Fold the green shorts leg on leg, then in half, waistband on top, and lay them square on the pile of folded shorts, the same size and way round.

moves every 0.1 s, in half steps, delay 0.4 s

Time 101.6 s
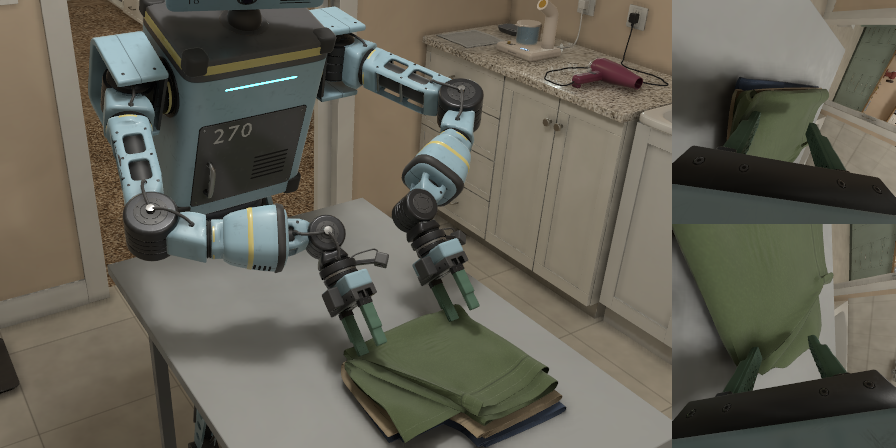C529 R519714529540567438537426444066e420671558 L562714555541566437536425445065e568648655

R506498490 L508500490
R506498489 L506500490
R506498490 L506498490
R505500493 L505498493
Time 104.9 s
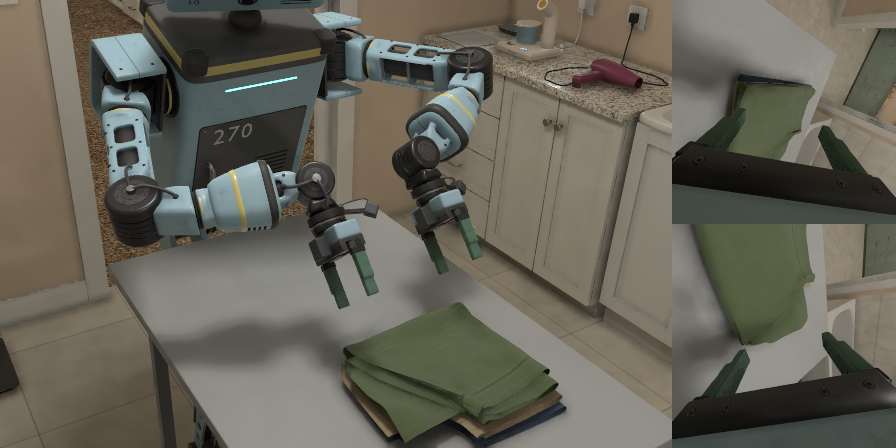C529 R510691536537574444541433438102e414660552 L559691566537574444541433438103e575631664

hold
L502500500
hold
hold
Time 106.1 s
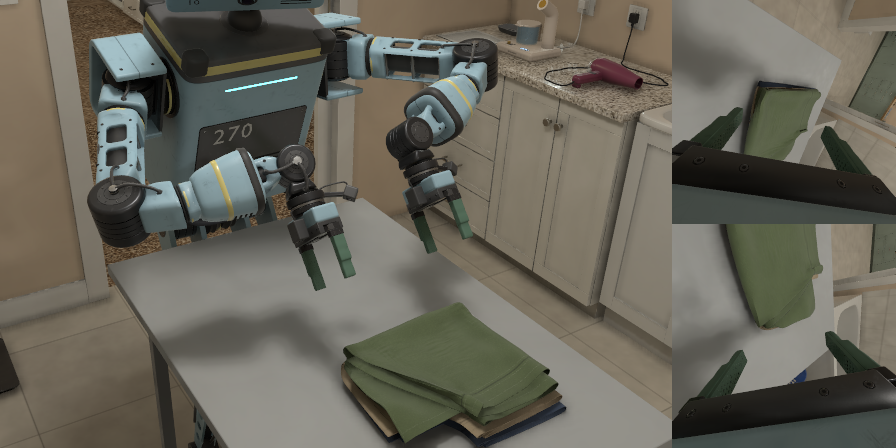C529 R502689542535577446542436436110e410660551 L556688576535576446542436436110e577629669

hold
hold
hold
hold
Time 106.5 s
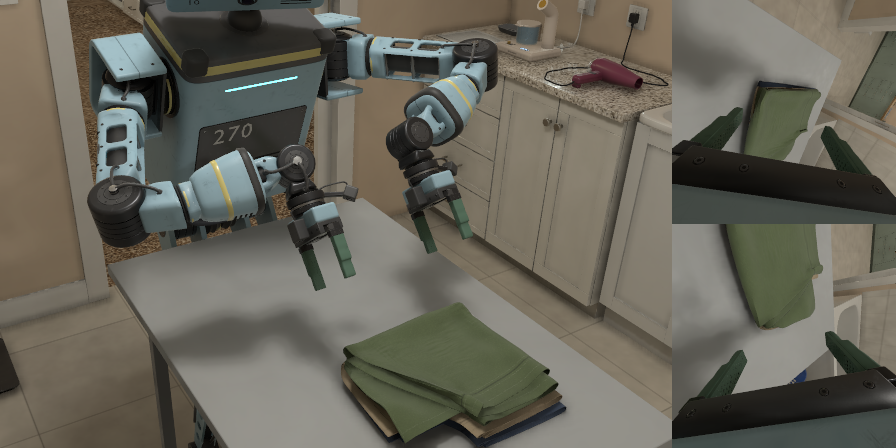C529 R502689542535577446542436436110e410660551 L556688576535576446542436436110e577629669

done
